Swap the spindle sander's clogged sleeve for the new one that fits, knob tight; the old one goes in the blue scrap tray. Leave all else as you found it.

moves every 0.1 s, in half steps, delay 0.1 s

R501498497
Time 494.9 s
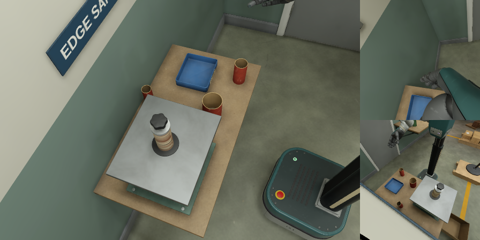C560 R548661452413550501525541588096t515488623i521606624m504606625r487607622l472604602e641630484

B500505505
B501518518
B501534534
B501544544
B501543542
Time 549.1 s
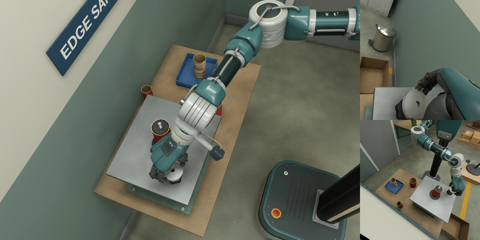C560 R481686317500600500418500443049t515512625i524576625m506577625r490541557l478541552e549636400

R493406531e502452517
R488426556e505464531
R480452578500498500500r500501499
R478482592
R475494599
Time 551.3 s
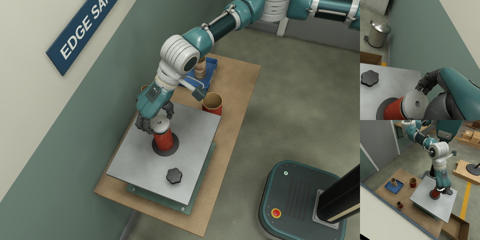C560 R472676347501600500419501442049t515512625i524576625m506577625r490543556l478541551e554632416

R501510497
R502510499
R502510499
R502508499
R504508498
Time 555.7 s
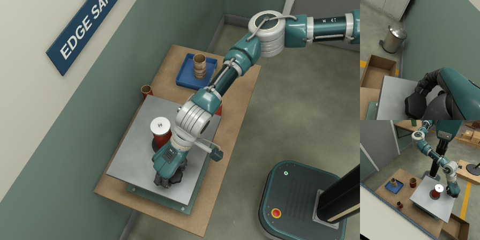C560 R480704317500600500427500432046t515512625i524573625m506572626r490540566l479539560e550647399

Rt500500499i500498500m500500499
Rt500507499i499498499m500497498l500500499
Rt501515498i499495498m499494497r500500497l500500497
Rt501520497i499493498m500491497l501500497
Rt501518498i499492499r500500497
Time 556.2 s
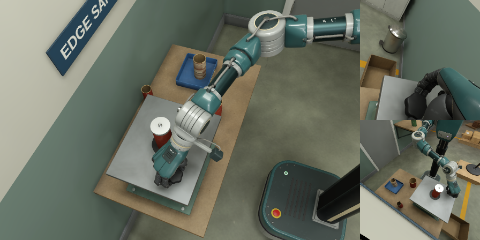C560 R480704317500600500427500432043t515514624i524571625m506571625r490540564l479539557e550647399

Rt501518498i499491499m500490498r500500497l501501498
Rr500500497l501501498
R502496499r500500497l500500498
R502488499r500500497l500500498
R502476499501498502500e495482498
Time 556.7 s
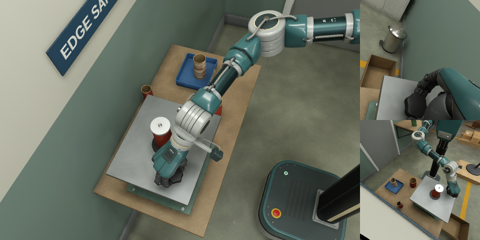C560 R480703317500600500427500432042t515514624i524571625m506571626r491540560l479540554e550646399

R502450499500494500500t501519497r500501498l500501498
R504426498500490500500
R502404499500488500500
R503392501500488500500r499501498l500501499
R500388509500486500500e494442501
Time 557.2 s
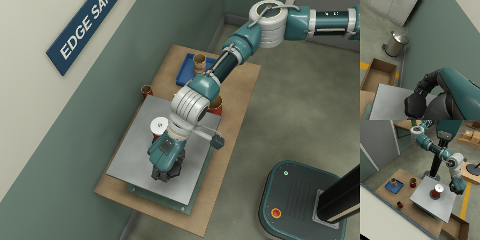C560 R480683317499600500433499426042t515514624i524571626m506571626r490541557l479541552e549636400

R496394522500484500500e499430507
R486416552500482500500r500502499l500501499
R479444581500480500500
R473476600501480497500
R472492602501484497500
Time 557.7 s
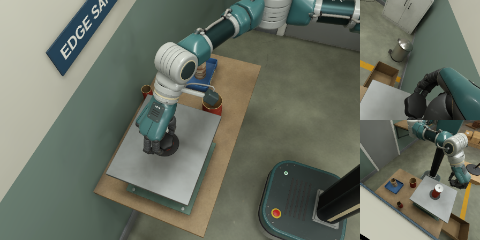C560 R476664333499600500446500416042t515514624i524571626m506571626r490543556l478542551e550627407

R477512582500488500500
R486524555500490500500
R494518528
hold
hold
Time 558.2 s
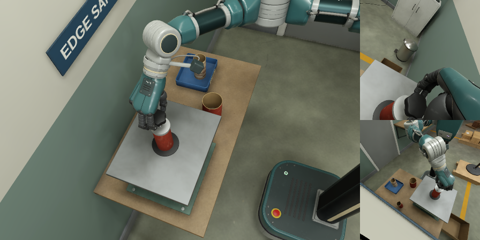C560 R472668347500600500452500412042t515514624i524571626m506571626r490543556l478542551e551631410

hold
hold
R503504496
R503508496
R504510498
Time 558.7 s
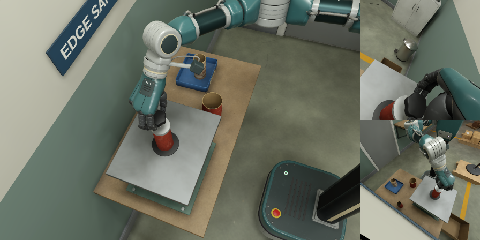C560 R472669346500600500452500412042t515514624i524571626m506571626r490543556l478542551e551631410

R502508499
R502506499
R503506496
R503506496
R504504498500504500500
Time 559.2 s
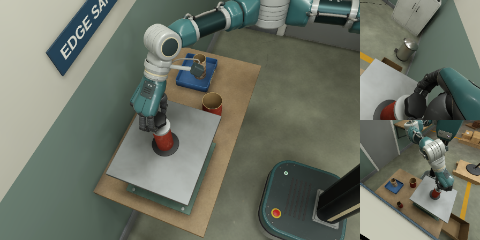C560 R472671346500600500452500412042t515514624i524571626m506571626r490543556l478542551e551632410

R502502499500524500500
R500498500501546502500
R500498500501568502500
R501498502500582500500
R501500502500590500500e499486503
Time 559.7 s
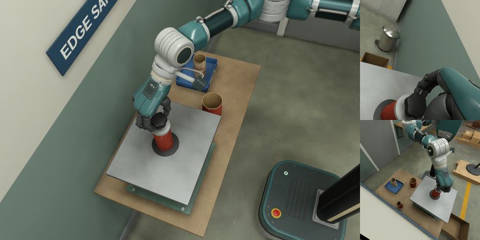C560 R472671347500600500418500442042t515514624i524571626m506571626r490543556l478542551e553628416

R501498502500596500500
R501498502500602500500
R501498502501606502500
R503498501501608502500
R503498501500610500500
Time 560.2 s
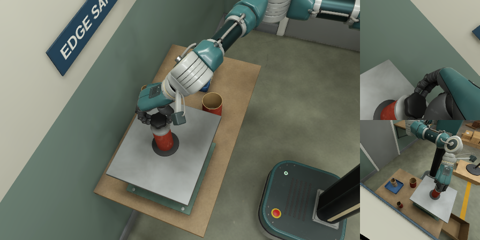C560 R471671348500600500405500530042t515514624i524571626m506571626r490543556l478542551e550625405

R504498500500594500500
R504498500500554500500
R504498500500518500500
hold
hold
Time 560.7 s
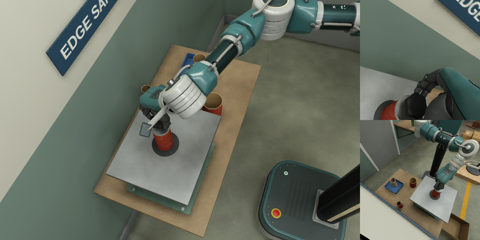C560 R472671348499600500426499568042t514514624i524571626m506571626r490543556l478542551e547625394

R503498496t501511499i500495499m500494498
Rt500502500i500499500m500499500
R498500501t500499500i500501500m500501500
R488502506t500498500i500501500m500501500
R471502506500494500500t500499500i500502500m500502500
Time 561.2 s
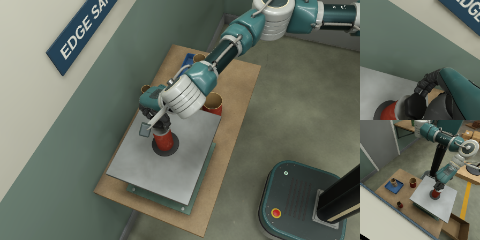C560 R471671348500600500426500568048t513509624i524572626m506572626r490543556l478542551e547625393

R456504502500486500500t501500500i500503500m500503500
R453504504500484500500t502501500i500510500m500510500r500498502l500498502
R457502513500484500500t502505500i500510499m500510499r500499504l500499503
R469502527501482502500t499507500r500497505l500499504
R483502536501482502500t496508500i500503500r500499506l500499503
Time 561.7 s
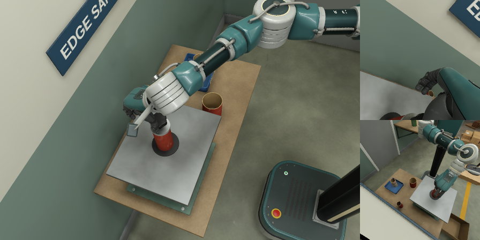C560 R460672349500600500417500556066t521502624i524582625m506582625r490541559l478541554e547626389

R501502540501482502500t493509500l501498504e504500547
R516502539501482502500r500500504e505498558
R530504532503480501500t484504501l501499503e510500562
R541504517502478499500t481495501r500500502
R546506492499478498500t482486500l500500502
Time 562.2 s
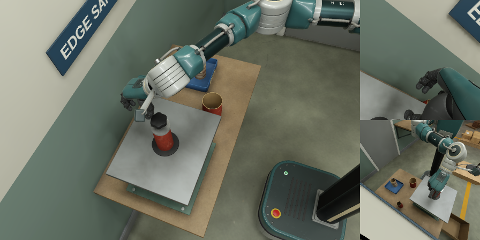C560 R462671357500600500410500544046t516523624i524583626m506583625r490540565l479539558e549625402

R538504469500480500500t489482500r500500501
R523504457500480500500t496484499
R506502452502480499500t502489500
R490502455500482500500t506494500
R480502461500482500500t510499501
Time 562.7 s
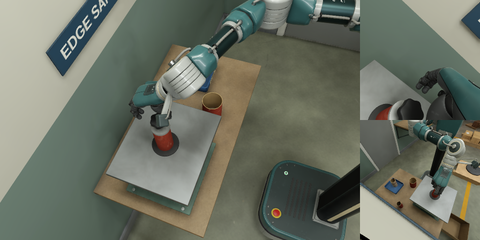C560 R467672348500600500404500527070t501498622i524583626m506583625r490540566l478539560e549626402

R468500474500482500500t513504502
R460502487501482502500t513509502
R459502508501484502500t508512501
R469504523500484500500t501514500
R484504533501482502500t496513500
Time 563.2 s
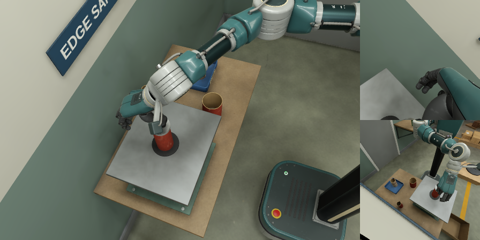C560 R459672344501600500401501512067t525502624i524583626m506583625r490540566l478539560e548627396

R500502538501482502500t494510500
R518502540501482502500t488506500
R531504534501480502500t485497501
R542504516500480500500t483487501e513502552
R546506494500480500500t486479502
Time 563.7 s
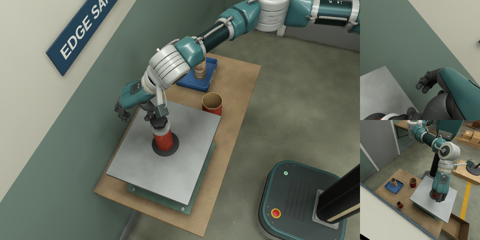C560 R461672352500600500400500497043t513526623i524583626m506583625r490540566l478539560e550628408

R542506472500480500500t494476501
R528504458500480500500t501481500
R511502452500482500500t506487500
R497502452500482500500t510494500
R483502459500482500500t512501501
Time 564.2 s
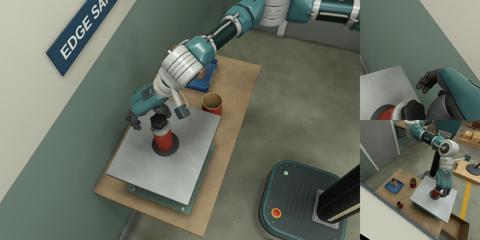C560 R467672344500600500402500479074t506494623i524583626m506583625r490540566l478539560e551629408

R471502470500482500500t512507501
R463502485500482500500t506512501
R463504503500482500500t500513501e493494474
R473502521501482502500t495512500e499488494
R484500535499482503500t493509500e502494512
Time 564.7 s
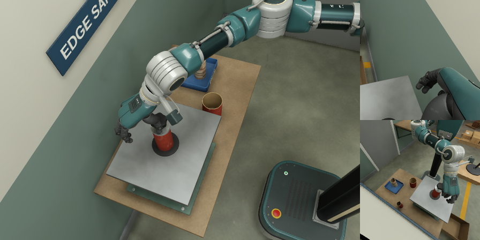C560 R460672339501600500407501464063t528506624i524583626m506583625r490540566l478539560e548628399

R500502543499482503500t490505500e506506529
R516502544501482502500t488497501
R534504534502480499500t486489501
R545506522502480499500t484480501
R551506498500480500500t490472501
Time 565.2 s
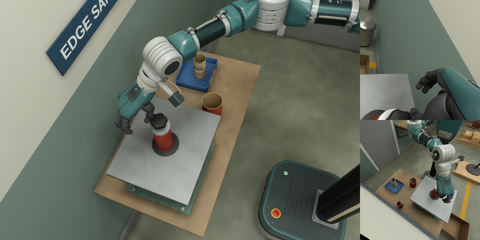C560 R462672347500600501413500450045t509524622i524583626m506583625r490540566l478539560e551629409

R549504477498480501500t498473500
R533502460500482500500t504483500
R515504456500482500500t507492500
R498502458499482498500t507499501e486494464
R485500463499482498500t508505502e486484455
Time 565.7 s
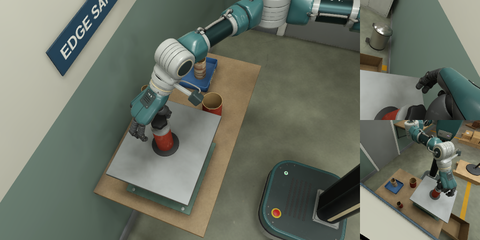C560 R469673340500600500423500436078t510491622i524583626m506583625r490540566l478539560e551630408

R474500471500482500500t506511502
R466502482501482502500t500515502
R465504502501482502500t494518501
R469504523501482502500t489516500e496502471
R483504541499482503500t485512500
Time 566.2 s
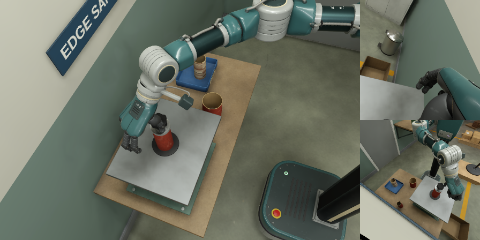C560 R463672334501600501434501425058t529511624i524583626m506583625r490540566l478539560e547629396

R498504548499480503500t483502500e502498517
R516506553500480500500t485493500
R532506549500480500500t490485501
R553502538500482500500t497480501
R565494525498484501500t502485500
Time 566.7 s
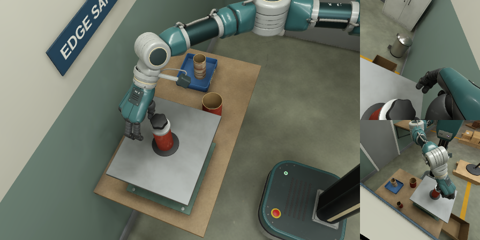C560 R466673346500600501447500415058t507511623i524583626m506583625r490540566l478539560e550630406

R547494512500490500500t505491500
Rt506501501
Rt506506501
Rt504507501
hold
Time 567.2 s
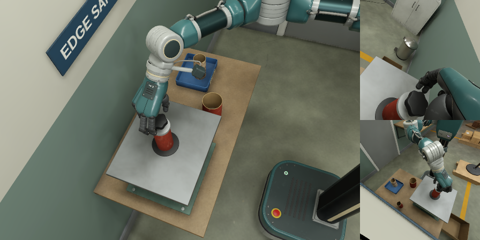C560 R472673347500600500451500413060t514508624i524583626m506583625r490540566l479539560e552631412

hold
Rt500504500i500495500m500495500
R502498499
Rt500504500i500495500m500495500
Rt500504500i500495500m500495500
Rt500504500i500494500m500495500
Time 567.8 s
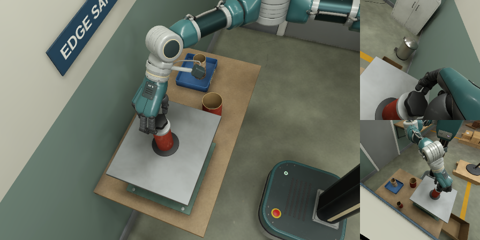C560 R472672347500600500451500413050t515513625i524578626m506578625r490540566l478539560e552631412

Rt500504500i500494500m500495500
R504498498t500504500i499500500m500501500
Rt501515497i499492498m500494498r500500499l500500499
Rt503531492i498485496m500486495r500500497l501500497
Rt504541486i498477494m499479493
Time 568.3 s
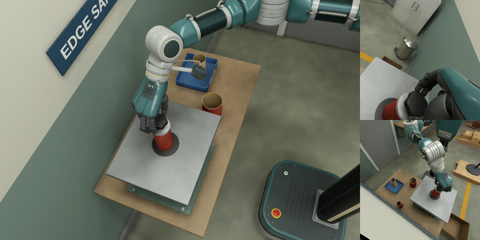C560 R472672347500600500451500413043t515518624i524575625m506575625r490540566l478539559e552631412

R503498496498508501500r500500497l501501497
R503498496498524501500t505541485i497476493m499478492r500500497l501501497
R502498499500538500500i497477494m500479493r500500497
R502498499500548500500r500500497l500500498e507476519
R501498497498550501500r500500497l500500498
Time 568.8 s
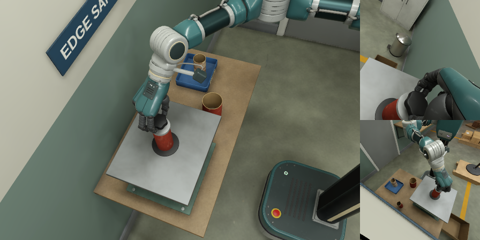C560 R472672347500600500435500424041t514519624i525574625m506574625r490540561l479540554e553628416

R501498497498550501500
R501498497500548500500m499479492r500501498l500501498
R501498497500546500500e499472494
R503498496500544500500
R501498497501542502500r499501499l500501499
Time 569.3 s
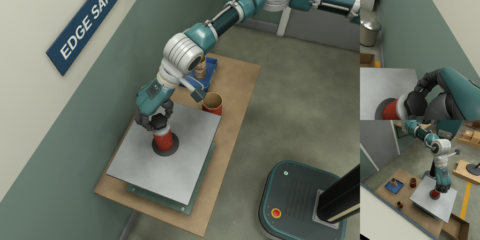C560 R472672348500600500409500459041t514518624i525574626m506574625r491541558l479541552e554621416

R501496497501542502500
R501496497498544501500e493480479
R501496497498546501500t507541484i496477493r500501499
R501496497500546500500
R501496497500548500500
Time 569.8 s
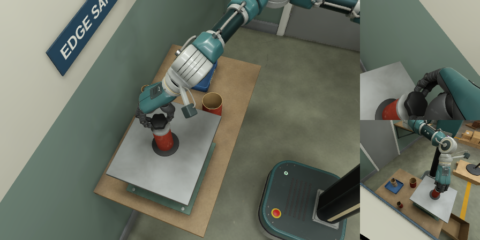C560 R472673347500600499400500497041t512518624i525574626m506574625r490542556l478542551e552616411

R501496497500548500500e489502465
R501496497501548502500t510542485r500501499e486524464
R502496499500550500500e485536463
R502496499500550500500t514542485
R502496499500550500500
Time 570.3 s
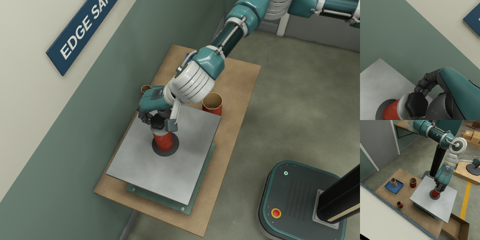C560 R472673347500600499408500539040t508518624i525572625m506574625r490543556l478542551e549620402

R504496500500544500500t517542484i496479494
R504496500502532499500
R504496500502522499500t519542484m499478491
R504496500500518500500
R504496500500520500500t521542484
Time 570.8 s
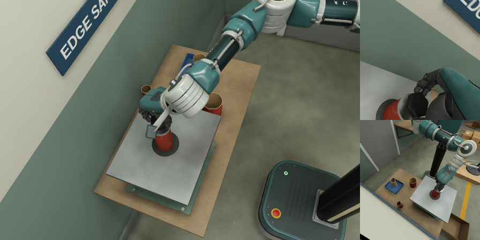C560 R472673347500600500422500563040t507519623i525572625m507574625r490543556l478542551e548621395

R504496500500520500500
R504498500500498500500
Rt522543483i496478493m497477491
hold
Rt521543483
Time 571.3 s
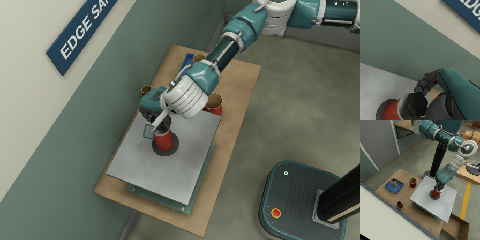C560 R472672347500600499423500564040t510519624i525572625m506574625r490543556l478542551e548621395

hold
Rt515536489i496482495m500482494
R502498499t507514498i498493499m500493498
Rt499500500i500501500m500501500
Rt500499500
Rt500499500i500502500m500502500
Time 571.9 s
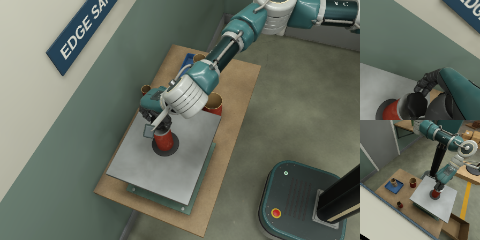C560 R472672347500600499424500565044t509516624i526574626m506576625r490543556l478542551e548621395

R502498499t501499500i500502500m500502500
R502496499t501495500i500505500m500505500r500500501l500500501
R504486498t504490500i499510500m500510500r500498504l500499504
R504474498501498502500t504488500i498514500m500514500r500499504l500499503
R509452500499492507500t504487500i498516500m500516500r500498506l501498505
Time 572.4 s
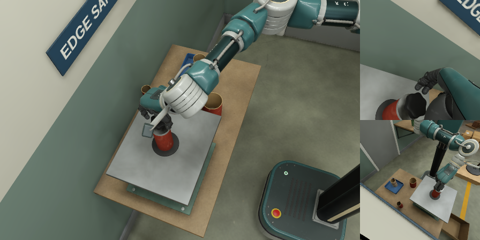C560 R472670347499600500424500565063t512508624i525584626m506586625r490541559l478541554e548620394

R515432503500484513500i499510500m500510500l500500503
R533426508500476518500m500504500r500500504l500500503e518458561
R550434510501472520500m500499500r500500502l500500502
R565446513502472521500r500500502
R574454513502472521500r500500502
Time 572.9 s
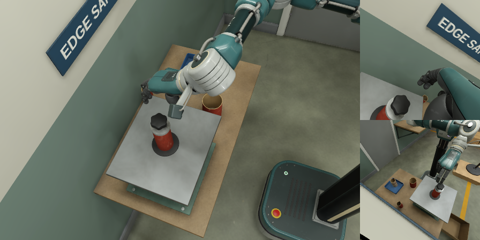C560 R481653349483599499413486548081t515499624i524594626m506595625r490541564l478540558e553611411

R579460513500470522500r500500502l500500501
R576462512500470522500e545484578
R566470511502476517500
R551476507502482512500l501499501
R529488503501488506500
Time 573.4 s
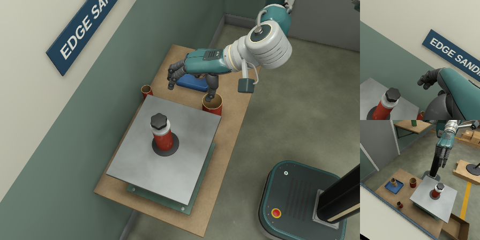C560 R498644353467594494409469527081t515499624i524594626m506594625r490541566l478540559e564607429

R511496499
hold
hold
hold
hold
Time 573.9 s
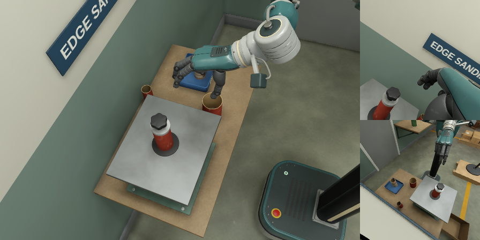C560 R500643353466594493408469525081t515499624i524594626m506594625r490541566l479539560e565607430

hold
hold
hold
hold
hold
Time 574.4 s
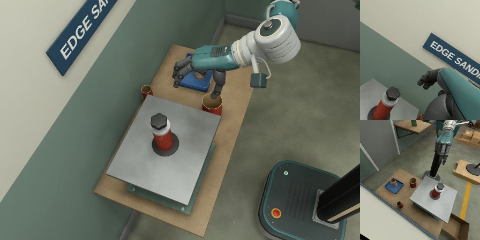C560 R500643353466594493408469525081t515499624i524594626m506594625r490541566l479539560e565607430

hold
hold
hold
hold
hold
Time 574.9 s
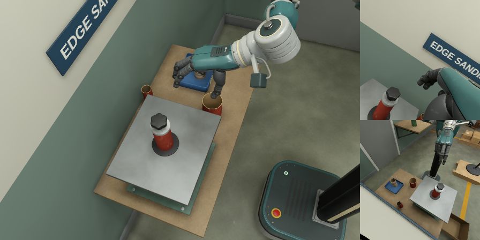C560 R500643353466594493408469525081t515499624i524594626m506594625r490541566l479539560e565607430

done
